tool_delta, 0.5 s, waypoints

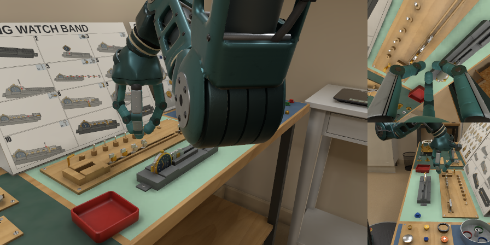R -80 216 544, 1 100 -1, 89 -1 -45, 16, tips 0 -16 153, 14 8 153, -14 8 153. Base. Camera 295, 1 35 94, 100 -3 0

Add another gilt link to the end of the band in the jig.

R488468520502500519499t500500500i500500500m500500500 B500500499
